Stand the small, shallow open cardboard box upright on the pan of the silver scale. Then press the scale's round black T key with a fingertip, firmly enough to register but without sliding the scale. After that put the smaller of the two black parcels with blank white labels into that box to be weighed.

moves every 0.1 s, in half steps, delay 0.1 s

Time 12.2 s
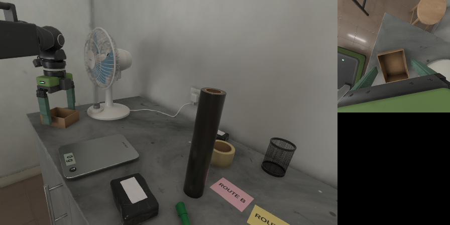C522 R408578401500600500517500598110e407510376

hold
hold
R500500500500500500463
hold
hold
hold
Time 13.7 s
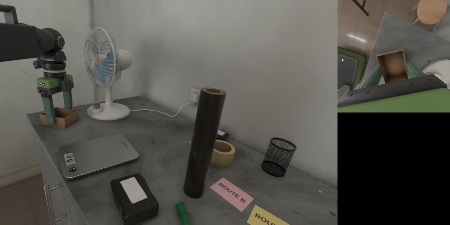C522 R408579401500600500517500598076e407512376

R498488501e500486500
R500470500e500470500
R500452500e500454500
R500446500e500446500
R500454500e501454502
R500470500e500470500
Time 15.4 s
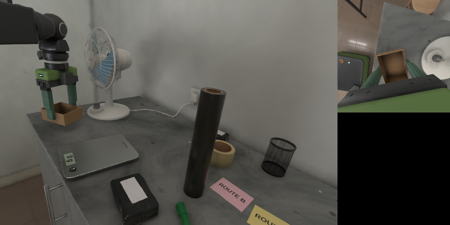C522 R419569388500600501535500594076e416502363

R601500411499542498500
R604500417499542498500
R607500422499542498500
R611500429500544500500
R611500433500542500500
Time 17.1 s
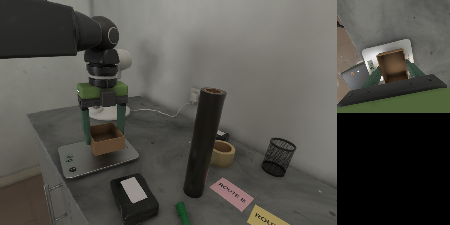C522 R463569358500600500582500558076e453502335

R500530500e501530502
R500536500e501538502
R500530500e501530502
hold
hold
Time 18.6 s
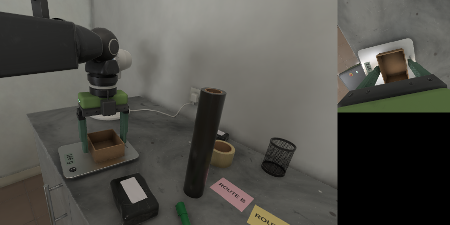C522 R463575358500600500582500558093e453508335

hold
hold
hold
hold
R498500501
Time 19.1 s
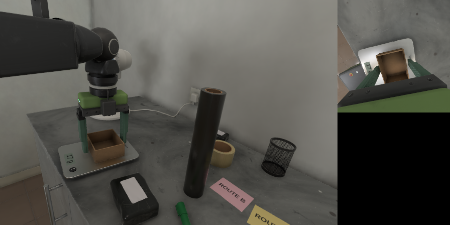C522 R463575358500600500582500558093e453508335

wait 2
R500496500
R500482500e501482502
R500464500e501464502
R500450500e501450502
R500446500e501446502
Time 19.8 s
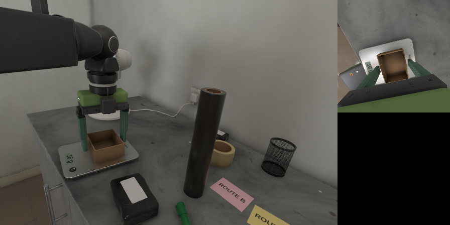C522 R463573358500600500582500558093e453506335

R500456500e501456502
hold
hold
hold
hold
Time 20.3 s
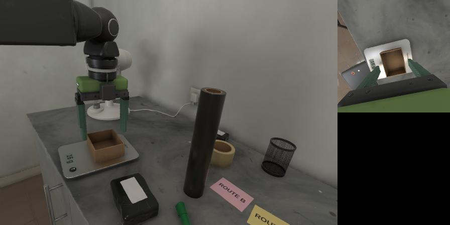C522 R463565358500600500582500558093e453498335

R489500481500500500460
R477498458500500500460
R462498429500500500460
R454498411500500500460
R452500408500500500460
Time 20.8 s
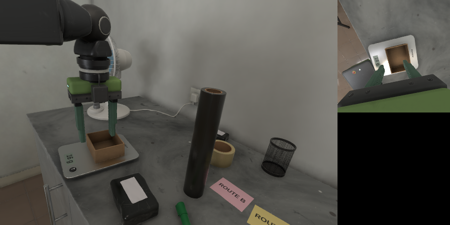C522 R459565351500600500582500558056e450498330

R456500415498500501460
R465500434498500501466
R475500454
hold
R493500488
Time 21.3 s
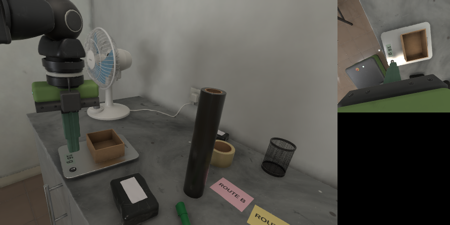C522 R452565337500600500582500558000e442498314

hold
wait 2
R500502500
R501512502e500512500
R500528500e500528500
R500546500e500544500
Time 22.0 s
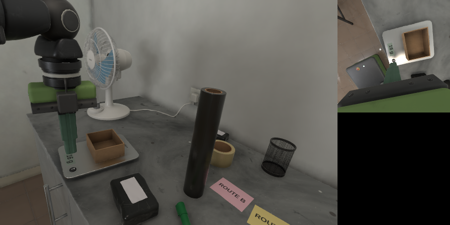C522 R451565336500600500582500558000e442498313

R500558500e500554500
R500558500e500560500
R500548500e500548500
hold
R500512500
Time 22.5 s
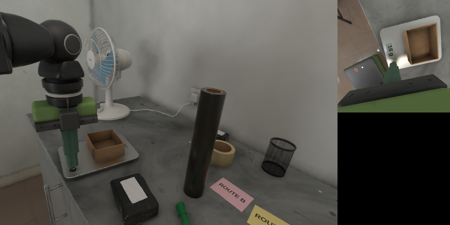C522 R451575336500600500582500558000e442508313

hold
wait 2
R500502500
R500504500
R500508500
R500508500
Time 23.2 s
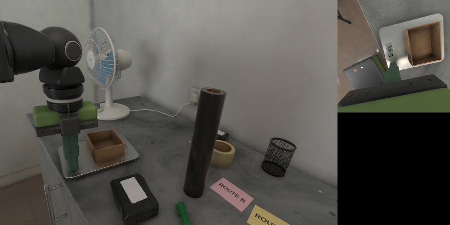C522 R451577336500600500582500558000e442510313

R498508501
R498508501
hold
R500500500
hold
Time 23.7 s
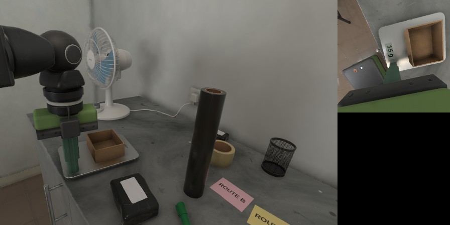C522 R451579336500600500582500558000e442512313

hold
hold
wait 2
R500492500e500492500
R500478500e500478500
R500458500e500462500
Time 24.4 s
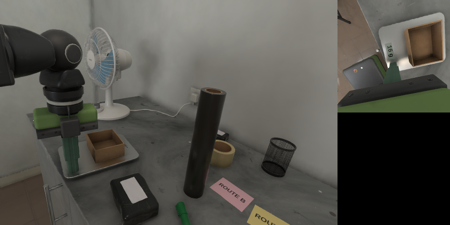C522 R451578336500600500582500558000e442511313

R500442500e500448500
R500436500e500440500
R500440500e500440500
R500452500e500452500
hold
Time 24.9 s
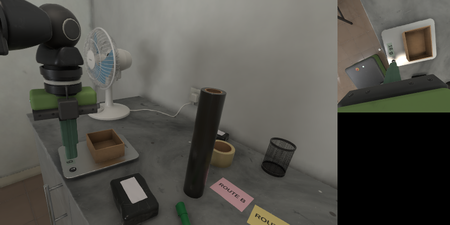C522 R451566336500600500582500558000e442499313

hold
hold
hold
R520500518501498497500
R543500537504496495500
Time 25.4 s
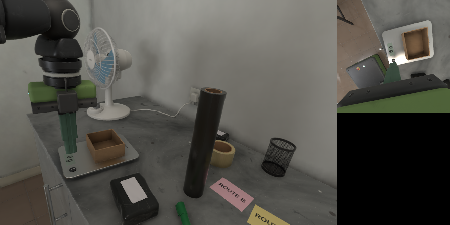C522 R451565336500600500582500558000e442498313

R574500561505494492500
R595500573508492490500
R609498584509490488500
R615498587509490488500
R617496586509490488500
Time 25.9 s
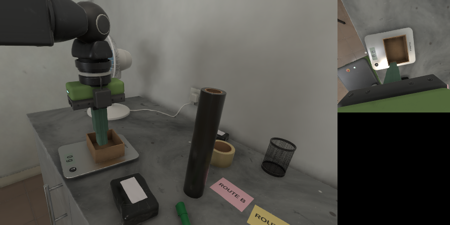C522 R467565348505600504578493562000e452498322

R617496586509490488500
R619494585511490487500
R618494583511488487500
R619492582512488488500
R618492581512490488500
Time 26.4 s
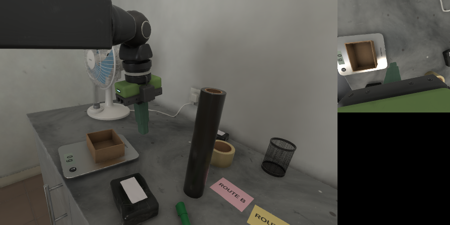C522 R491564365512599511573484567000e469498335

R618492581512490488500
R619490578512490488500
R619490578512490488500
R620488575512490488500
R620488575512490488500
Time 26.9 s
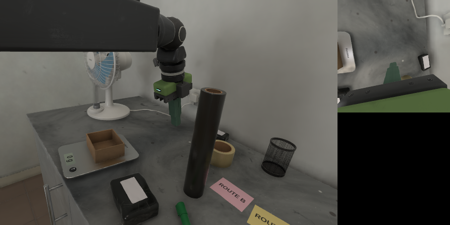C522 R515563381518597519567474570000e487498346

R618488572512490488500
R619488571512490488500
R617488567513490487500
R609488561513490490500
R594488551511492491500
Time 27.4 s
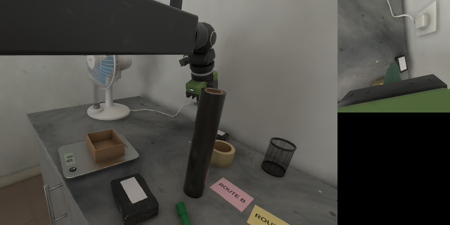C522 R541560397524593528559463572000e510498357

R570488539508494493500
R549490527506496494500
R527494514
R513498506
hold
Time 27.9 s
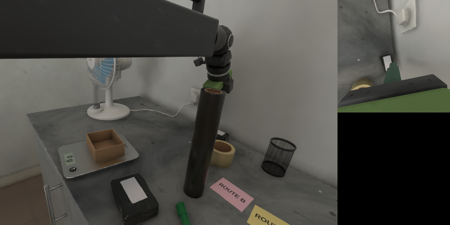C522 R551559402526591533555458572000e518498360

hold
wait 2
R500510500e500510500
R500526500e500526500
R500546500e501544502
R500562500e505554504
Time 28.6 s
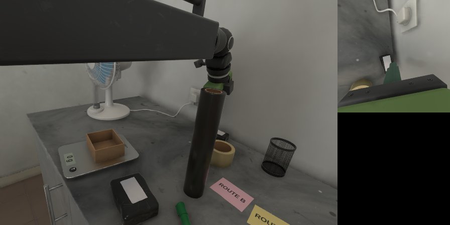C522 R551561402526591533555458572000e518499360

R498572501e507560508
R498574501e507560508
R498568501e502560503
R500554500e497556495
R500534500
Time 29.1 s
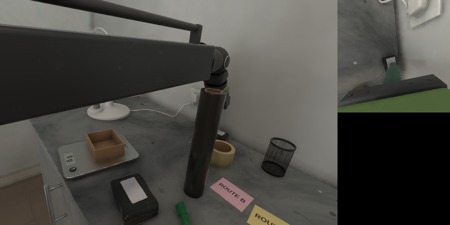C522 R551574402525591532555459573000e519511361

hold
hold
hold
R480500491
R458500481
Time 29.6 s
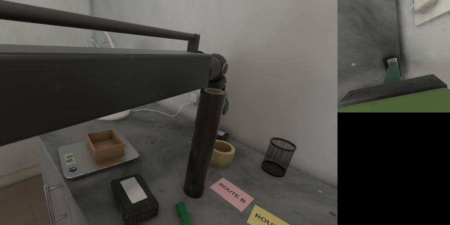C522 R551577402526591533555458572000e518516360

R432500468
R414500461
R405500454
R399500453
R406500456
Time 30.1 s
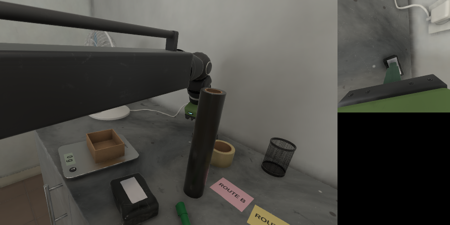C522 R537576395526591533555458572000e506516354

R418502461
R438502470
R455502480
R475502489
hold
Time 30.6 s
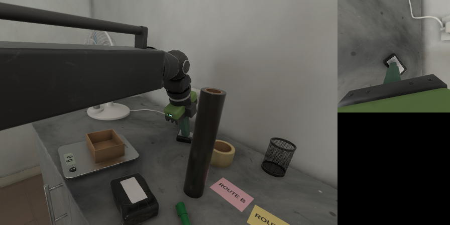C522 R522576389526591533555458572000e492516346

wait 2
R500500500
R500490500e502490499
R500472500e502472499
R500454500e499456498
R500442500e499444498
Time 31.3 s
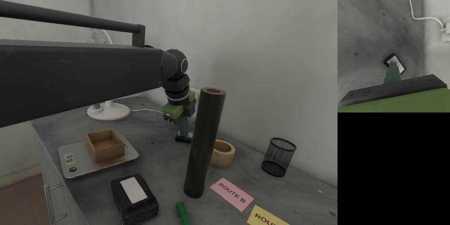C522 R522574388526591533555458572000e490513345

R500444500e500444500
R500458500e500458500
hold
hold
hold
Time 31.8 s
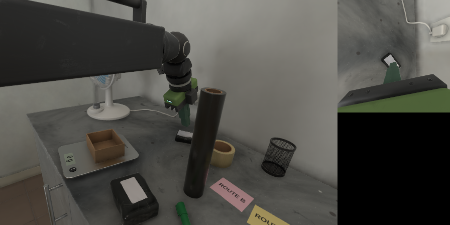C522 R522566388526591533555458572000e490505345

hold
R496504505495492503540
R493510509490484506540
R494518513483474510540
R494522513478468513540
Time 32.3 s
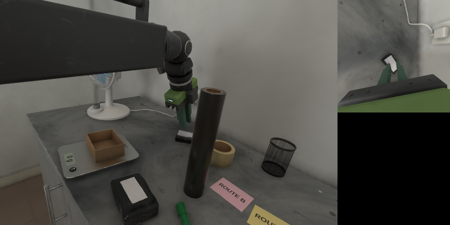C522 R521567389523592531552461576026e491505347

R499522510474464515540
R501520506472462515528
R507516500471462513500
R512514497469462511500
R516510495473466509500
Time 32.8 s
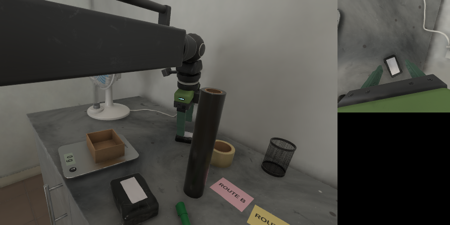C522 R521571390508598517534481592076e501505357

R519506493475470508500
R517504494481478504500
R514502496485484502500
R508500498
hold
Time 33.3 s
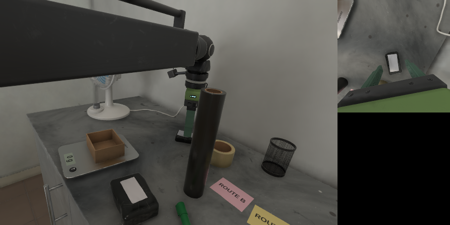C522 R525572389502600503517496598076e509505366

R502500499500498500500
hold
hold
hold
R498504501
R498518501e501518502
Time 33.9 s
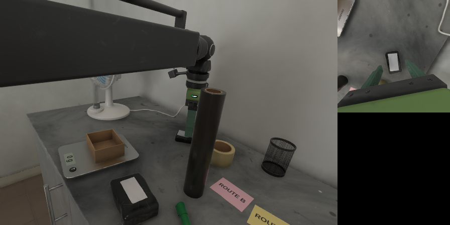C522 R525572389502600503516497599076e510505367

R498536501e501536502
R500548500e501548502
R500548500e501548502
R500536500e501536502
hold
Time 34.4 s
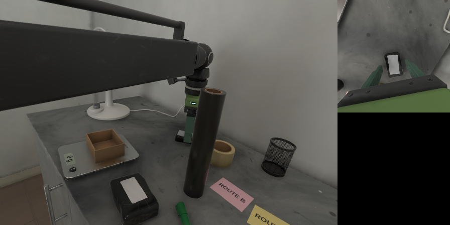C522 R525578389502600503516497599076e510511367

hold
hold
R500498500500502500460
R500500500500508500460
R501500502500514500460
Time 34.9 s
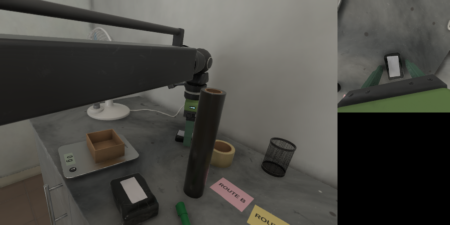C522 R525581389502600503516497599069e510514367

R499500503500516500464
R499500503500514500500
hold
hold
R500498500500502500497
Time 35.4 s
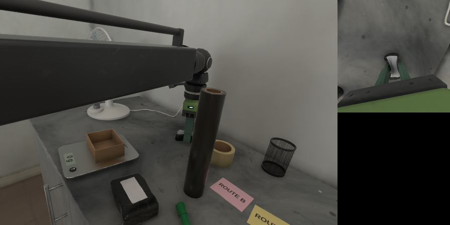C522 R525581389502600503525497597028e510514367

hold
hold
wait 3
R500496500
R500484500e501484502
R500464500e500466500
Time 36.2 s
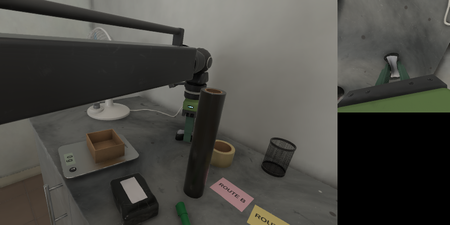C522 R525580389502600503525497597026e510513367

R498444501e498450501
R498430501e498442501
R498426501e498440501
R500428500e500440500
R500440500e501440502
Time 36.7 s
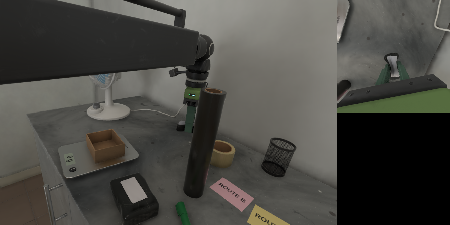C522 R525570389502600503525497597026e509504367

R500458500e501458502
hold
hold
hold
hold
R478500487500506500500
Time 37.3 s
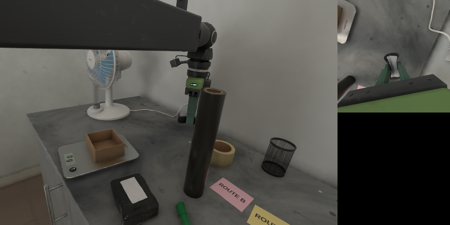C522 R525564389502600503525497597026e509497367

R454500474498514501500
R421500459498524501500
R402498449498532501500
R389500443498536501500
R385500441498538501500
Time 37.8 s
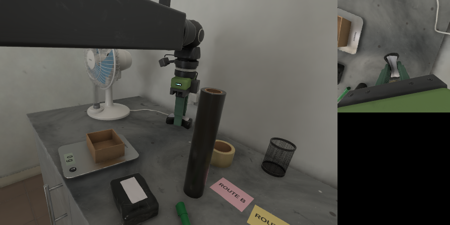C522 R513564383502600502538497593026e500497362

R382500440498538501500
R384500439498538501500
R381500438498538504500
R381500438498538504500
R381500441498538504500
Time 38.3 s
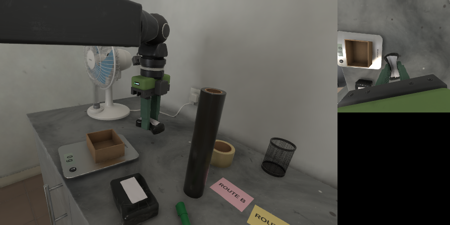C522 R490564371502600501561498579026e478497350

R382500443499536503500
R391500447499534503500
R406500452499530503500
R427500464498522501500
R451500476498516501500
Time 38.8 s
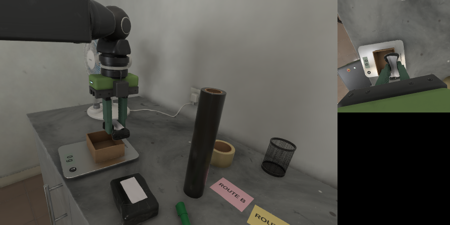C522 R468564360501600500578499562026e458497338

R471500487
hold
hold
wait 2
R500504500
R500518500e502518499
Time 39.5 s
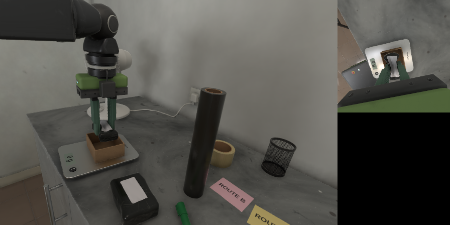C522 R463564358500600500581500558026e453497335

R500536500e502536499
R500554500e502550499
R500560500e502558499
R500556500e500558500
R500542500e500542500
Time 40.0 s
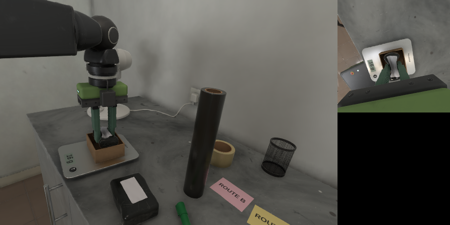C522 R463570358500600500581500558026e453503335

hold
hold
hold
hold
R500500500500500500517
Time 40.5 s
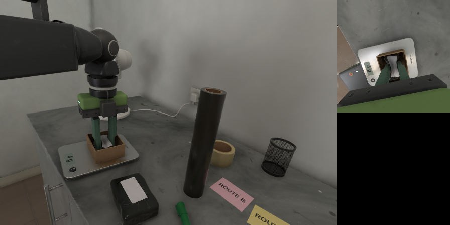C522 R463576358500600500581500558026e453509335

hold
hold
hold
hold
hold
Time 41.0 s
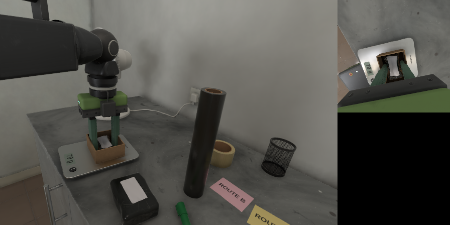C522 R463576358500600500581500558043e453509335

R498496501
R498484501e500486500
R500468500e500468500
R500448500e502454499
R500432500e502444499
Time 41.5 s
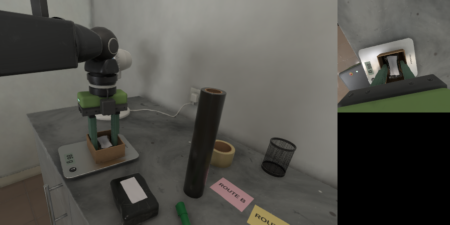C522 R463574358500600500581500558043e453507335

R500426500e500440500
R500426500e500440500
R500426500e500440500
R500426500e500440500
R500428500e500440500
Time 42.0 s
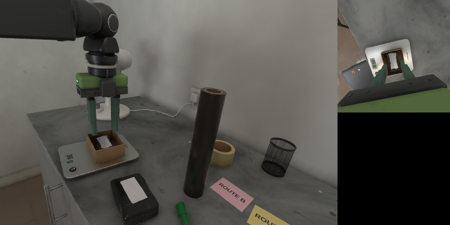C522 R463562358500600500581500558043e453495335

R500436500e500440500
R500450500e500450500
hold
hold
hold
